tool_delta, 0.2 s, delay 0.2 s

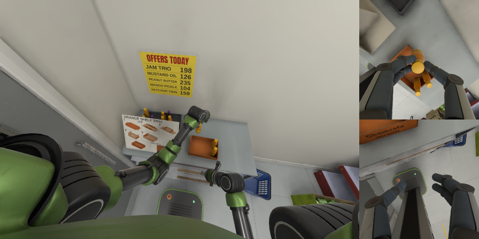R 193 787 130, 17 98 12, 91 -11 -40, 53, tips 0 -36 145, 12 34 147, -12 34 147. L 144 722 474, -3 98 18, 84 -7 54, 16, tips 0 16 145, 12 -14 146, -12 -18 146. Base. Camera 948, 0 82 58, 100 0 0

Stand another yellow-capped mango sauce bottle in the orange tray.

R500500500500500500501t500500500i500500500m500500500 L410526514498499512485t500491497i500507498m500509497 B500500500
